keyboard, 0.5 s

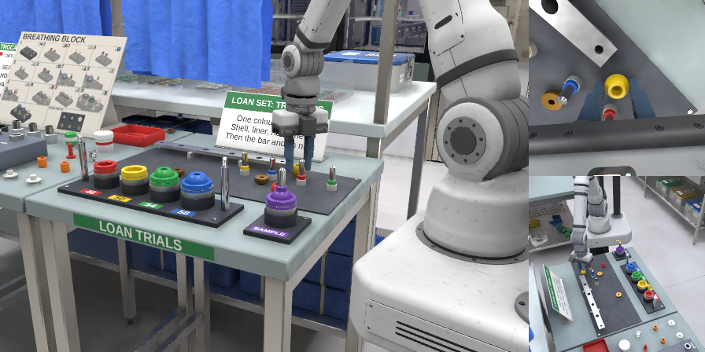R 79 332 1056, 0 100 0, 92 0 38, 32. Camera 359, 1 32 95, 100 -2 0

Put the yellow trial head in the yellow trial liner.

> a4 r26 s2 x7
